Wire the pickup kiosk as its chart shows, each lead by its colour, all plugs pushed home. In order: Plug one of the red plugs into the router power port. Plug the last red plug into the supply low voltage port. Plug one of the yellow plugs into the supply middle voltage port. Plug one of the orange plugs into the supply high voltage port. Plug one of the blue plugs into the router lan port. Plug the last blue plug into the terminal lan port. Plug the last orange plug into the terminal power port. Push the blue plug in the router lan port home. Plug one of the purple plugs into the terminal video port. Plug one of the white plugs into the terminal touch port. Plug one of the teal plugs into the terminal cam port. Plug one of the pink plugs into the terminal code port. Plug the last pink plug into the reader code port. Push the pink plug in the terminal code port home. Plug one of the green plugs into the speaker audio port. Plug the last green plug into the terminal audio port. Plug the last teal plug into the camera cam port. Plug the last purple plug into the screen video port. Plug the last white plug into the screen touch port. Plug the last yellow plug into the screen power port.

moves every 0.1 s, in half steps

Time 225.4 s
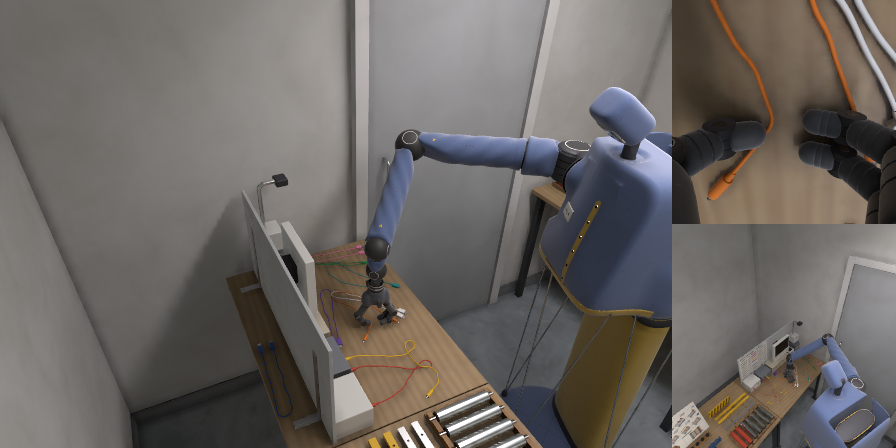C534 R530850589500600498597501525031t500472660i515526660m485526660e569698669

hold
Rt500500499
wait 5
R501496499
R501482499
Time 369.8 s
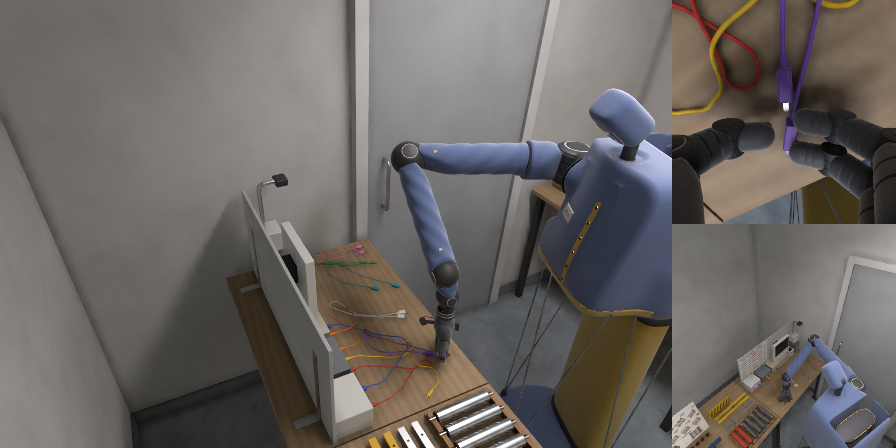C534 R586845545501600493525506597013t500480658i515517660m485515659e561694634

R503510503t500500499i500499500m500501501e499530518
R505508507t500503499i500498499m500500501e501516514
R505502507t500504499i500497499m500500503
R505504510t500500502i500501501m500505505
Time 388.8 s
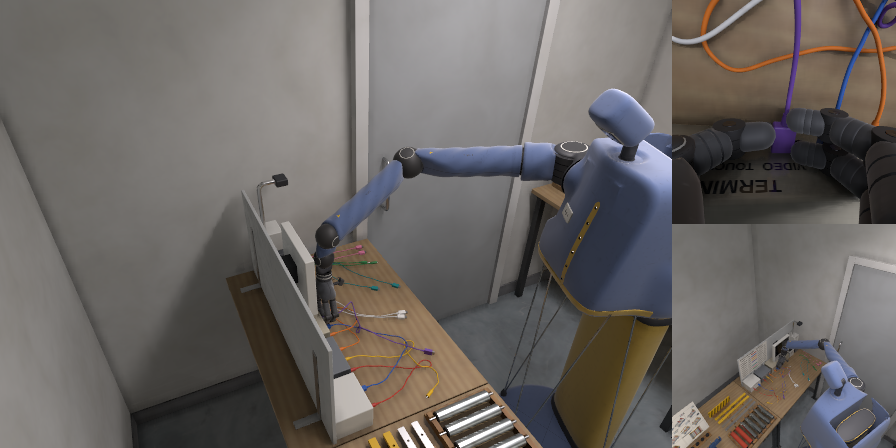C534 R481841587497598481547485413011t500481659i515511660m485517660e566713663

R503498497t500493500i500514501m500507501
Rt500493501i500509501m500508502
Rt500497500m500506501
Rm500505501
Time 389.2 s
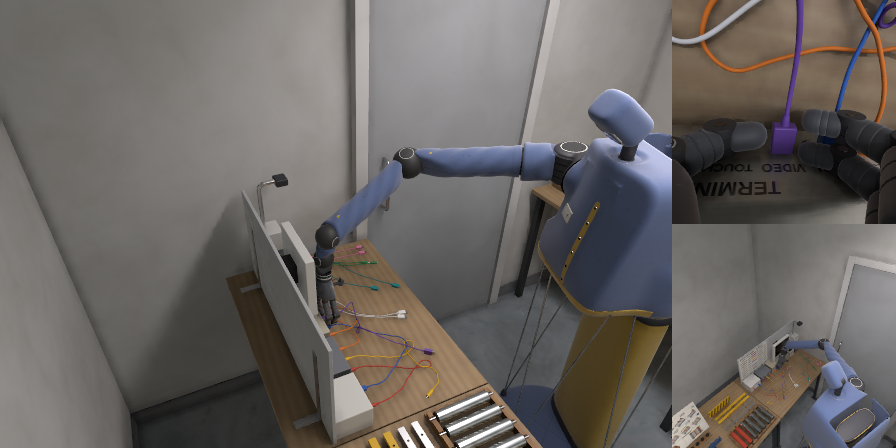C534 R481841587497598481547485413028t500474659i515524660m485524660e566713663

Rt500501500
Rm500502501
hold
Rm500501501
Rm500500501
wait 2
R513480501t500499500i500501500
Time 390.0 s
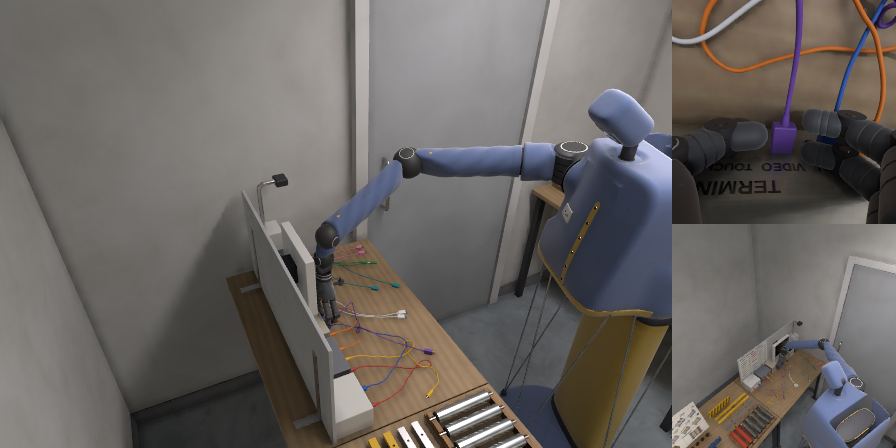C534 R481841587497598481547485413028t500475658i515524660m485526661e566713663

R527464506
R557458517500494500500m500500499
R584466523501482499500m500499499
R582474523501464499500
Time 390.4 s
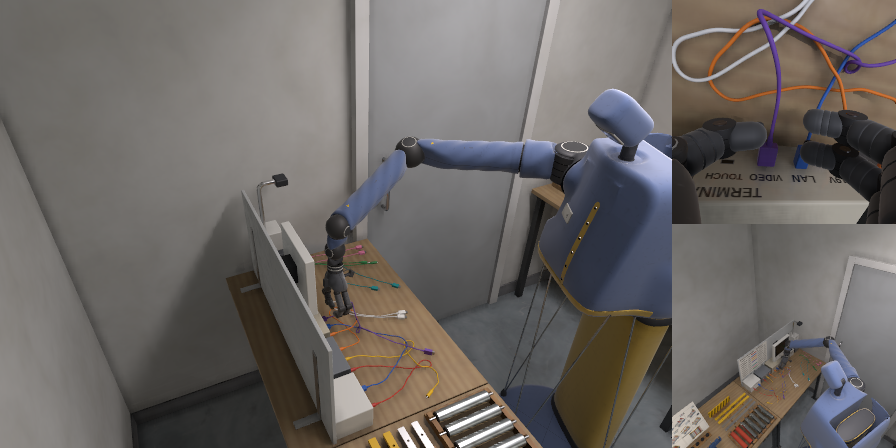C534 R494833591498598482554485417029t500474658i515525660m485525660e570707675

R566484517501448499500e505468518
R553492511504438498500
R547492508504436498500
R547496508504434498500
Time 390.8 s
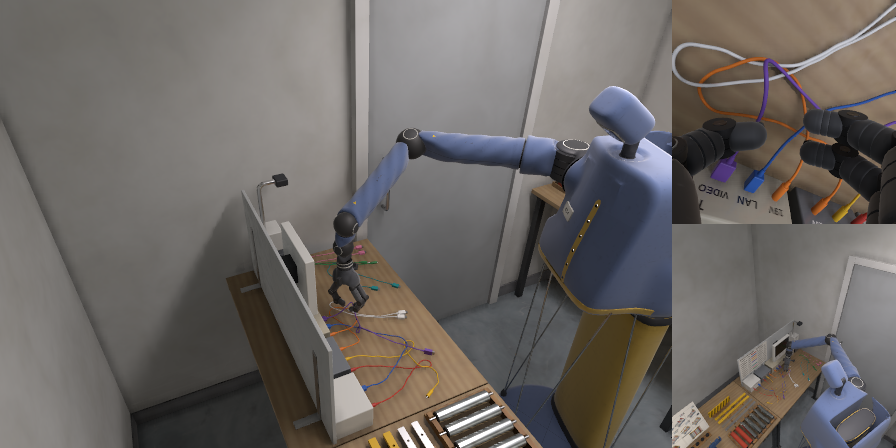C534 R505832594506599485585487449029t500474658i515525660m485525660e571700678

R543492510503434500500
R543494507501436501500
R541496505501436501500e495472482
R540496504503434503500e493468475
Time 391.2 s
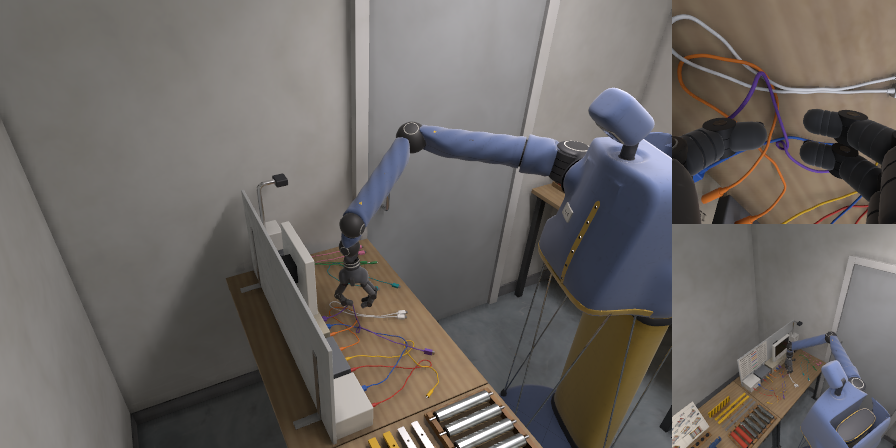C534 R514832595511599490599489495029t500474658i515525660m485525660e570693676

R538496503503434503500e493468475
R537494501501436501500
R538498503501436501500e497490489
R538498503500434503500e500502500
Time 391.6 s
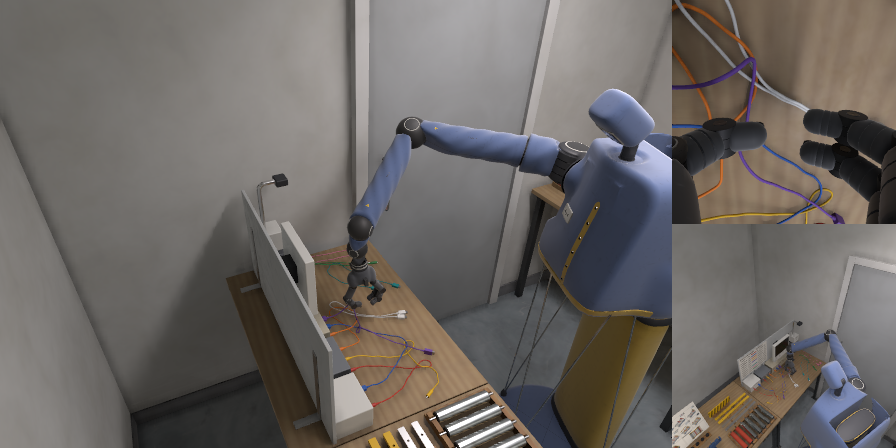C534 R522831596511599497590491542029t500474658i515525660m485525660e570687673

R537496504500434503500e500494497
R538498503500434503500e500498500
R537498501500434503500e502510510
R540500501499434501500
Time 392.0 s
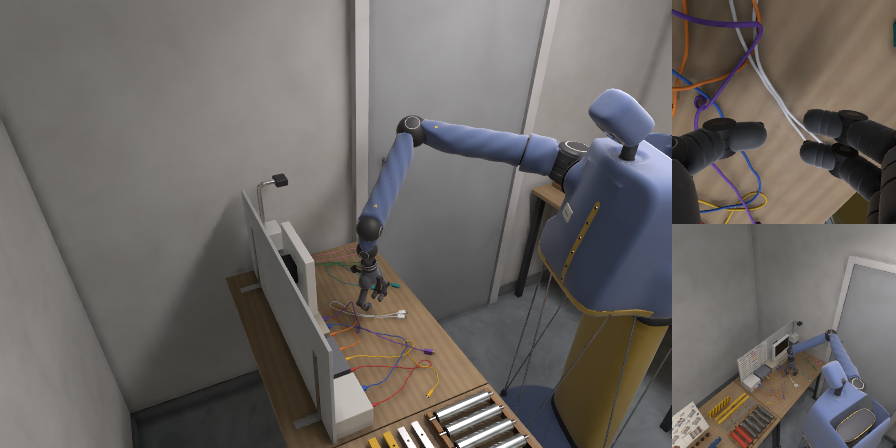C534 R529831597510600501559493580029t500474658i515525660m485525660e570686675

R538498503499436501500
R540496504497436503500
R543498504497436503500e505496510
R540498504499434501500e507510522
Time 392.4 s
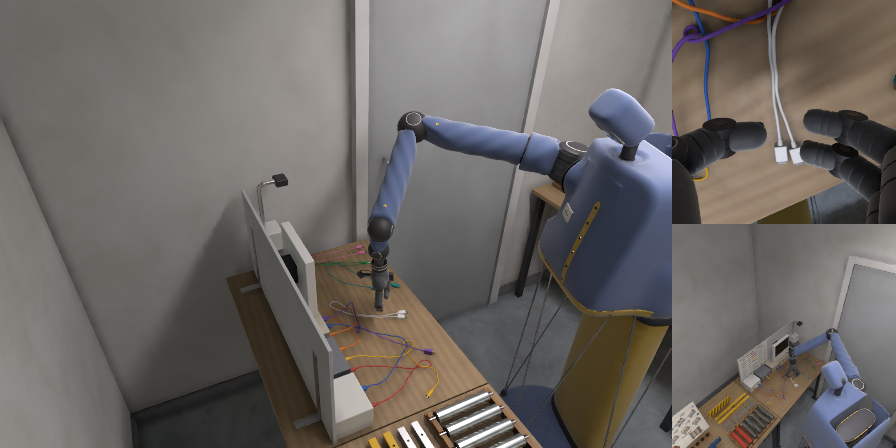C534 R537831598507600503521495598029t500474658i515525660m485525660e571683676

R540498504497434500500e506502517
R543498504497436500500e506496514
R545496504497436500500e510516528
R548496504497436500500e511516532
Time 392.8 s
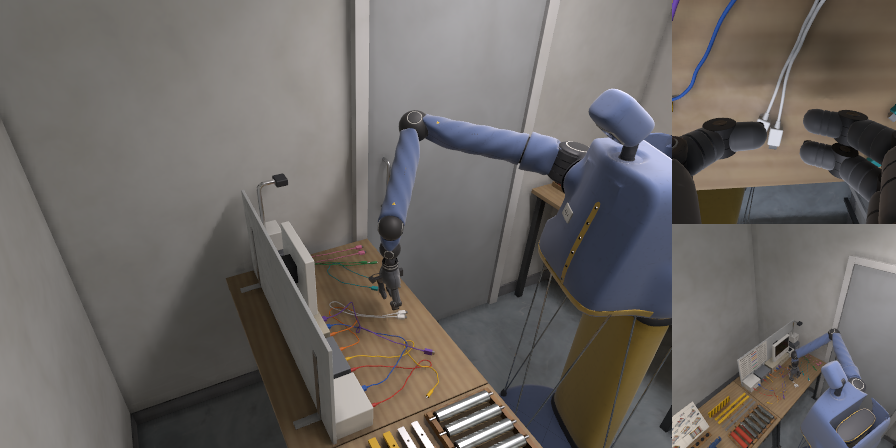C534 R546831600504600504466498594029t500474658i515525660m485525660e573684681

R550500508497438500500e513520536
R550498505496442499500e514526538
R550498505496450499500e512518528
R540500504499464499500e508506518
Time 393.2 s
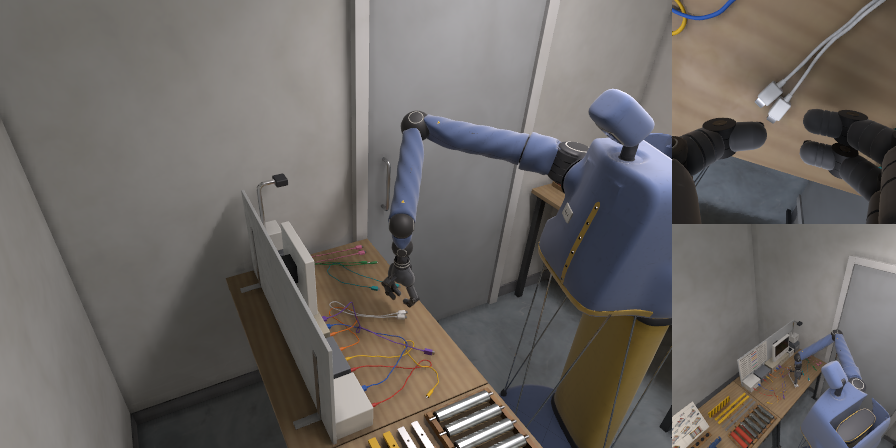C534 R557832601502600502432500573029t500474658i515525660m485525660e576687688

R526498502500478500500
R514498499
hold
R501498499499500499500
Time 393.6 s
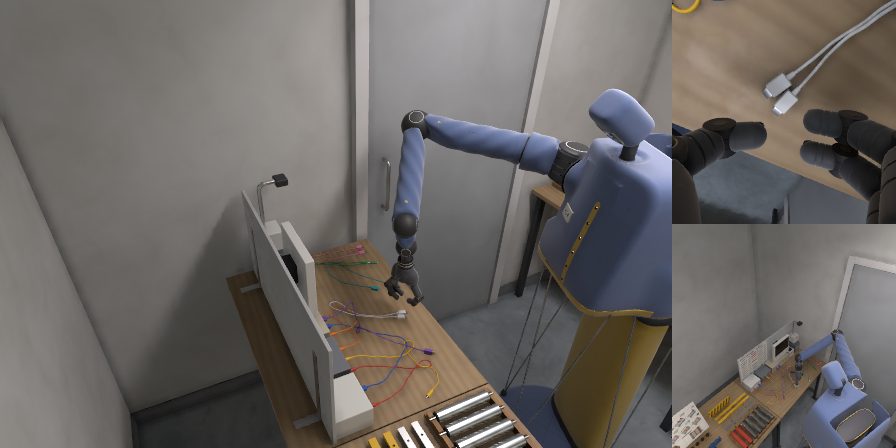C534 R559832601502600503427500569029t500474658i515525660m485525660e576687689

R501498499
R503498500500500500500
Rt500496500i500503500m500503500
R503508497
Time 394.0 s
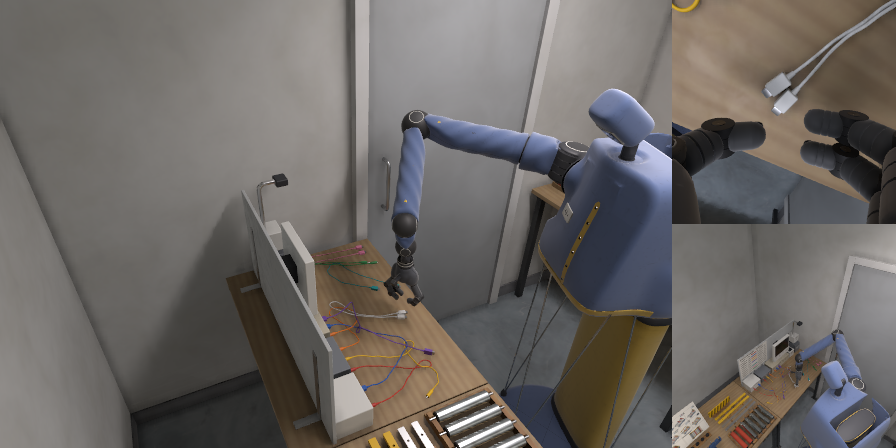C534 R559832602503600502427500568030t500473658i515526660m485526660e576687689

R501522499
R501540501
R503554503501500501500
R503558503
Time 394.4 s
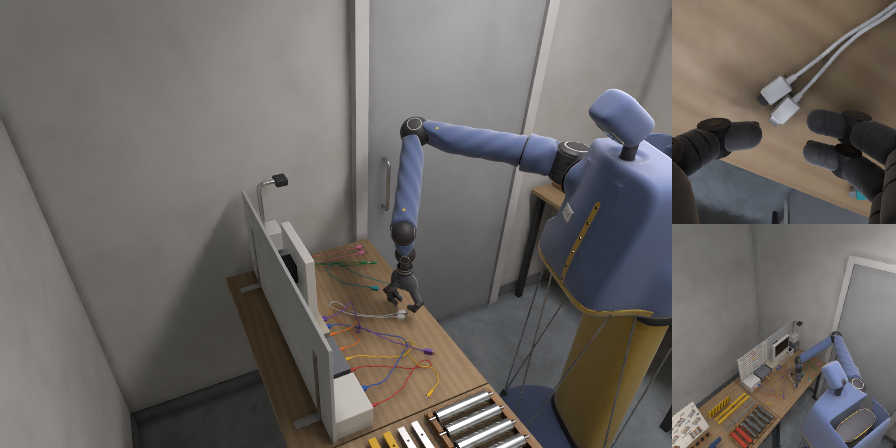C534 R559840602503600503427500569035t500470659i515528660m485528660e575693688

R501552501
R501538499e495528493
R501522499e497516494
R504508498e500510500
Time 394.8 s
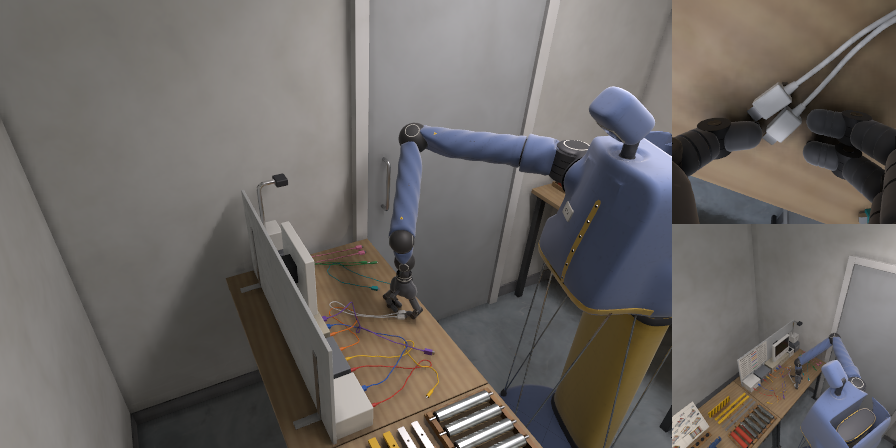C534 R559849602503600503427500568036t500470659i515528660m485528660e574698686

Re502508504
R501496499
hold
hold
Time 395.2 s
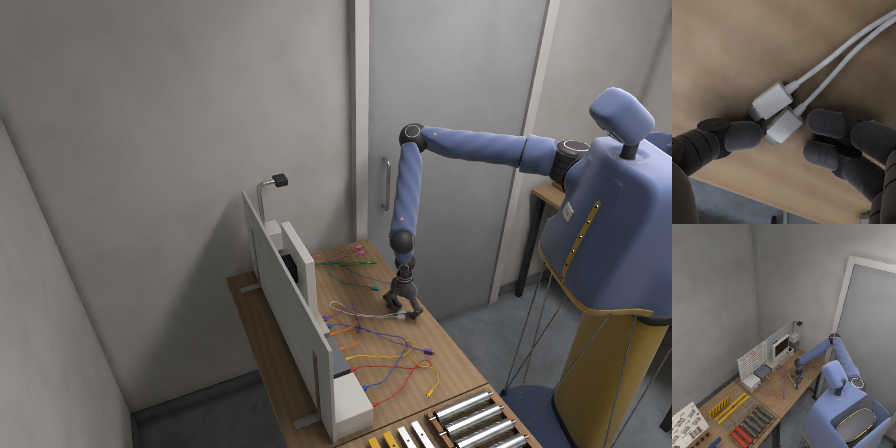C534 R559850602502600503427500568036t500470659i515528660m485528660e574699686

hold
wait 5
R501500499499500501500t500504500i500498500m500498500
R503502500t500507500i500495500m500495500
R503502500m500495500
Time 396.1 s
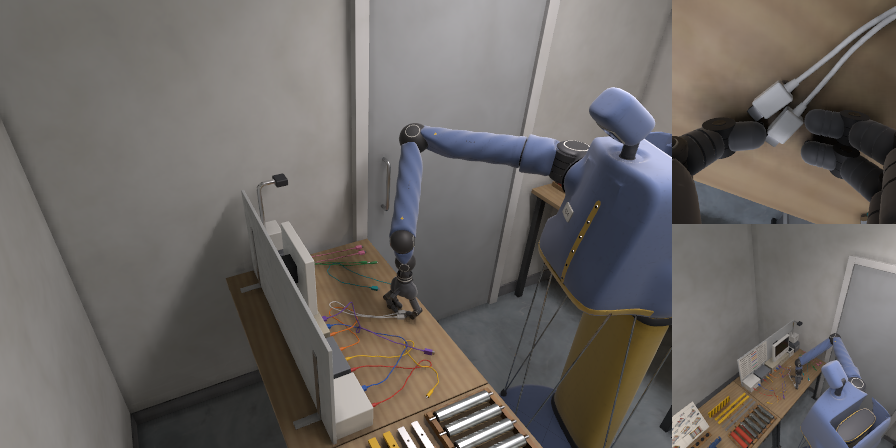C534 R559850603502600502427500569028t500475659i515525660m485525660e575699687

Ri500496501m500495500
Rt500497500i500501501m500495500
Rm500495500
Ri500501500m500495500
